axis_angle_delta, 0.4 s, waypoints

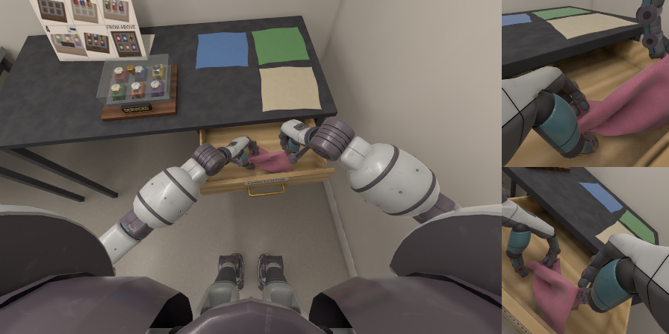R 458 -135 873, 1 0 -100, 93 37 1, 0, tips 21 50 151, 29 68 153, 6 66 153. L 473 -9 753, -8 -47 -88, -99 17 -1, 50, tips 22 -24 153, 30 -94 154, 6 -94 154. Base. Head 0 66. Camera 92 0 1522, 41 0 -91, 0 -100 0

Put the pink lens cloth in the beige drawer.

right position: 0.0 0.0 0.0; rotation: 0.34 0.02 -0.94 0.7; thumb: 0.2 1.3 -0.4; index: 0.0 -1.0 -0.4; middle: 0.0 -0.3 -0.1
left position: 0.0 0.0 -0.1; rotation: 0.18 -0.82 0.54 0.1; gripper: 4.0; thumb: 0.0 -0.3 0.0; index: 0.0 0.3 -0.1; middle: 0.0 0.4 0.0
base: 0.1 0.0 0.0
head: -0.2 0.0
